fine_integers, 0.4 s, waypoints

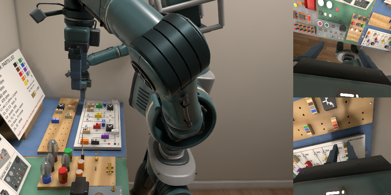R 381 -483 88, 0 0 -100, 0 -100 0, 28. L 312 162 503, 0 0 -100, 0 -100 0, 110. Base. Camera 241 694 724, -17 -87 -45, -98 13 13
38102,-48294,8817,-31396,-15,-68,2755,31185,16175,50268,31412,4,25,11000,0,0,0

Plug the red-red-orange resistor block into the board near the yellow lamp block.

44271,-47256,6264,-31417,-17,-62,2755,31303,16160,50236,31416,-1,5,11000,4,-2,-1
